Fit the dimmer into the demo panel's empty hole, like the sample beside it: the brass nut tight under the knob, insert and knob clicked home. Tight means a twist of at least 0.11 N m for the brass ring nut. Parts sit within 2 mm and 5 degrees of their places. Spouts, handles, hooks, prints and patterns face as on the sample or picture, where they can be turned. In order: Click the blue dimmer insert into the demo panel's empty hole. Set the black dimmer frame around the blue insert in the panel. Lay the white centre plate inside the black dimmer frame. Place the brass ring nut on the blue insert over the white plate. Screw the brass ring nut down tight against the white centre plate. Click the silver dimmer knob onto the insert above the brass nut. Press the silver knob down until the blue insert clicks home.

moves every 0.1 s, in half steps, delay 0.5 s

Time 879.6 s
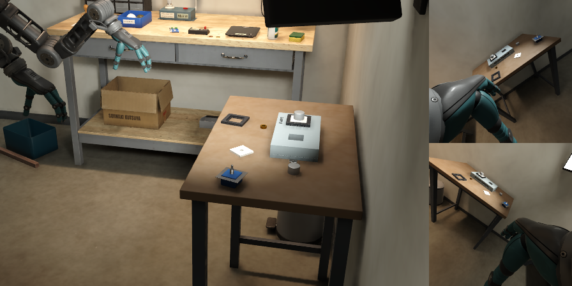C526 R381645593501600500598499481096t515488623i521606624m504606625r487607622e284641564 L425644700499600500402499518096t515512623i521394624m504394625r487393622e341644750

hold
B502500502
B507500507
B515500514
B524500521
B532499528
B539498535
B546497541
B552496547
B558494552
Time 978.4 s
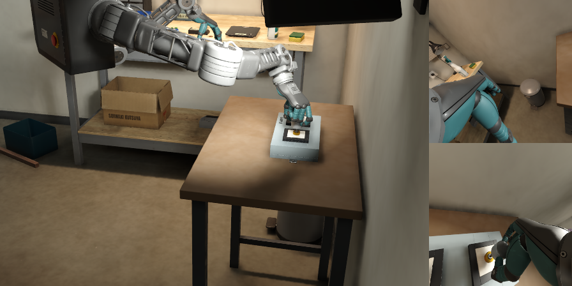C526 R568667631499600501558501419018t516524607i518568607m507545563r490542556e506602575 L493644788499600500419499442096t515512623i521394624m504394625r487393622e398644761

R500502498
R501506496
R501510496
R502510498
R500512500
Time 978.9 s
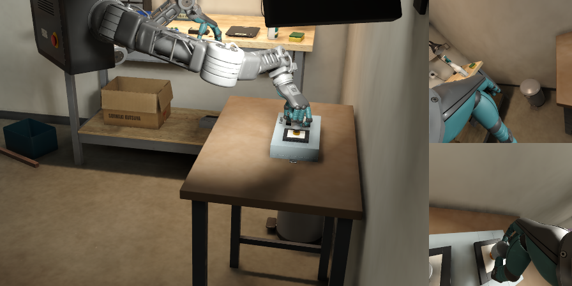C526 R568668632500600501558501419018t516524607i518568607m507545563r490543556e507603576 L493644788499600500419499442096t515512623i521394624m504394625r487393622e398644761

R500512500
R500512500
R500512500
R500512500t503511496i501488496
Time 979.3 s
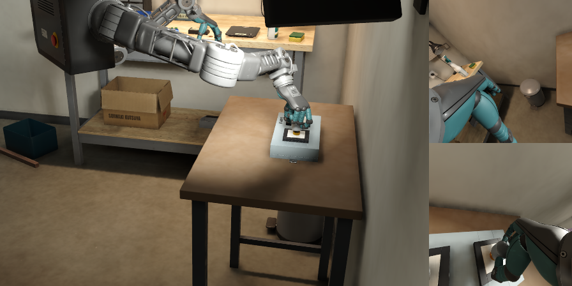C526 R568670632499600501558501419018t516524607i518568607m507545563r490543556e506603576 L493644787499600500419499442096t515512623i521394624m504394625r487393622e398644761

R500512500
R500512500
R500514500
R500520498
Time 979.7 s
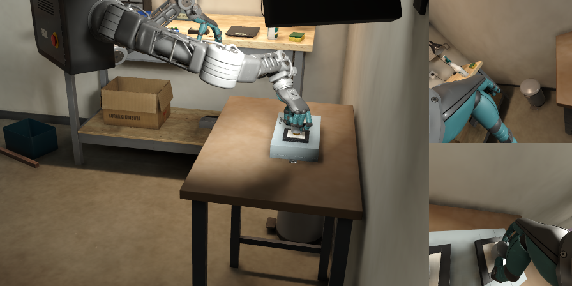C526 R568672632499600501558501419018t516524607i518568607m507545563r490543556e506604577 L493644788499600500419499442096t515512623i521394624m504394625r487393622e398644761

R500524498
R498528498t501511497i502488496
R498530498
R498534500
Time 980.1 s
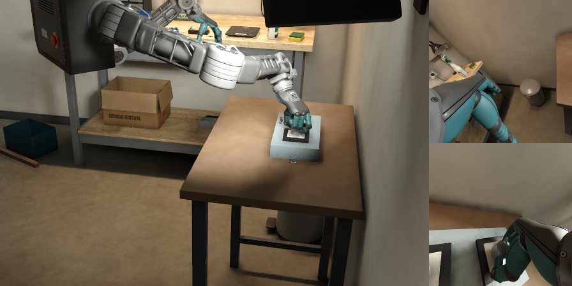C526 R568673632500600501558501418018t517524606i517569607m507545563r490543556e506604577 L493644787499600500419499442096t515512623i521394624m504394625r487393622e398644761

R498536498
R498542498
R498500500500500502500
hold
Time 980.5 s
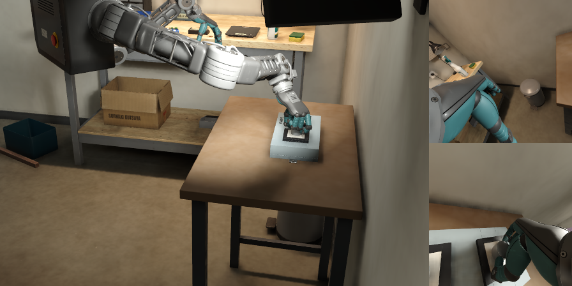C526 R568674632501600501558501418018t516524605i517568606m507545563r490543556e506605577 L493644787499600500419499442096t515512623i521394624m504394625r487393622e398644761

hold
hold
hold
hold
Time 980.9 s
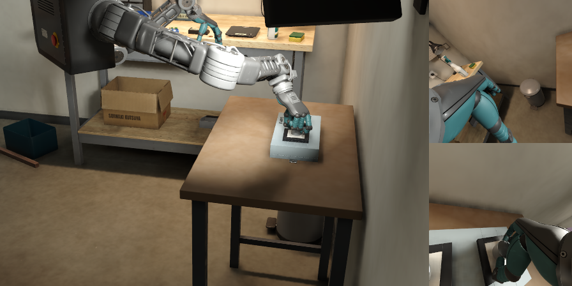C526 R568674632500600501558501418017t515524605i518568606m507545563r490543556e506605577 L493644787500600500419499442096t515512623i521394624m504394625r487393622e398644761

R498502498500500502500
R498500498
R498498498
R498498498500500500500
hold
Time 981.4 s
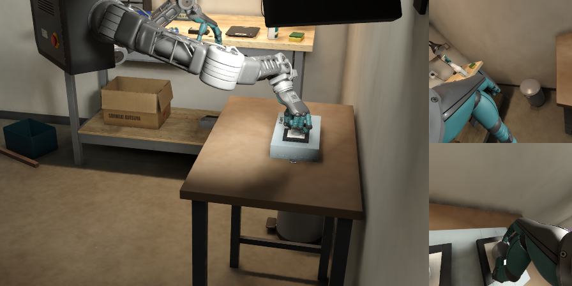C526 R568674632500600501558501418017t515524606i517568607m507545563r490543556e506605577 L493644788499600500419499442096t515512623i521394624m504394625r487393622e398644761

R498500500
Rt501508497i501491497
R498498498t500503499i500497499
Rt500499500i500501500
Rt500496500i500503500
